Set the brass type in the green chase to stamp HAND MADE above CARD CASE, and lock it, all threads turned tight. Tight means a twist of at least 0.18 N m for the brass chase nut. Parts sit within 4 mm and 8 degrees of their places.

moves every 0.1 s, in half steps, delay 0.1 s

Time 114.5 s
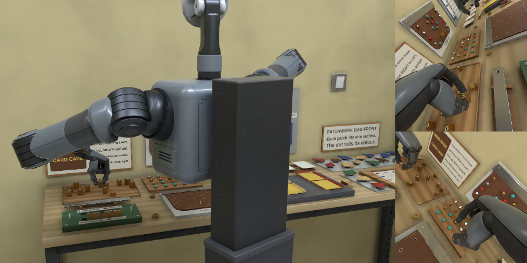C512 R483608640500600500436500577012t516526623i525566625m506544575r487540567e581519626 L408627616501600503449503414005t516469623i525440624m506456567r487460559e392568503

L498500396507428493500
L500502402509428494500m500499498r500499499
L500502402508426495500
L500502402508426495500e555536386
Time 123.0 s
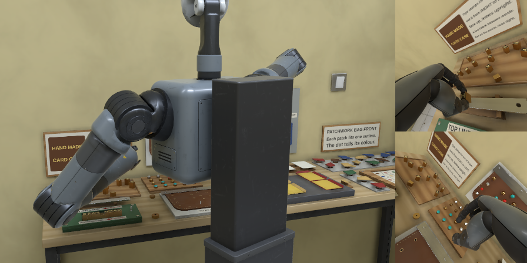C512 R483608640500600500436500577012t516526623i525566625m506544575r487540567e581519626 L416626596492599512574514434005t516469623i525441625m506455564r486457556e415599486

L564518442504526501500e509490424
L546526458503518499500e508492443
L529528474500510500500
L513524487
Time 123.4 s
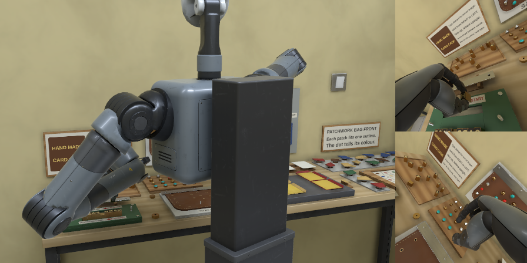C512 R483608640500600500436500577012t516526623i525566625m506544575r487540567e581519626 L429630585493599516562516423005t516469623i525441625m506455564r486457556e417597474

L505520496499502497500
L500512500
hold
hold
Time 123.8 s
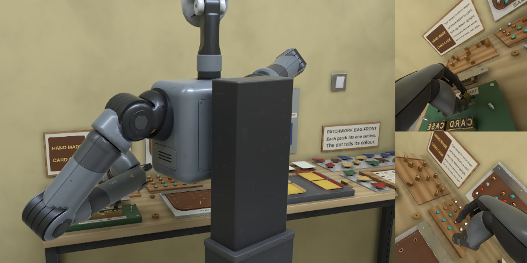C512 R483608640500600500436500577012t516526623i525566625m506544575r487540567e581519626 L430633584495599516561516422005t516469623i525441625m506455564r486457556e417597473

hold
L504502501502496501500
L506506502504492501500
L506508502504494501500
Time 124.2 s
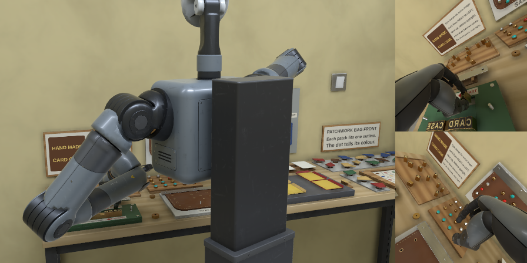C512 R483608640500600500436500577012t516526623i525566625m506544575r487540567e581519626 L430634585494598517563517424005t516469623i525441625m506455564r486457556e419599473

L504506501
L503506499
L501506498
L501506498
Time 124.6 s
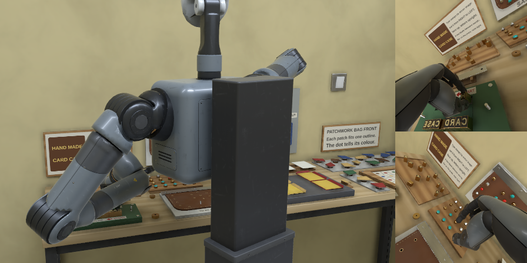C512 R483608640500600500436500577012t516526623i525566625m506544575r487540567e581519626 L431635585494598518564518425005t516469623i525441625m506455564r486457556e420599473

L501504496
L500504500494500498500
L499504504486500496500
L500506507483500494500
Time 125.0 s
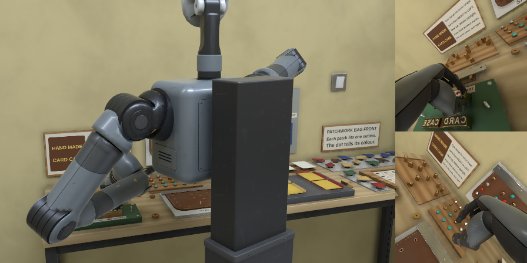C512 R483608640500600500436500577012t516526623i525566625m506544575r487540567e581519626 L431636585495599513564513424005t516469623i525440625m506455564r486457556e419600474

L500504507483500494500
L501502506486500496500
L502500504492500497500
hold
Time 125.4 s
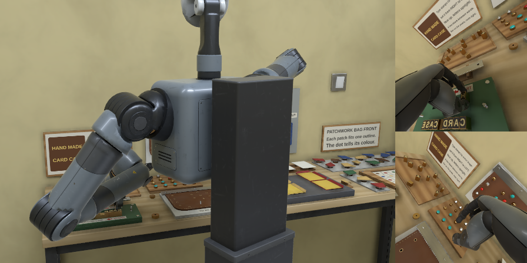C512 R483608640500600500436500577012t516526623i525566625m506544575r487540567e581519626 L431637586499600503564504423005t516469623i525441625m506455564r486457556e419601480

Lt502493498i499508497
Lt501498499i500503499
L500498500t500501500i500499500e490492505
Lt500501500i500499500e465474510
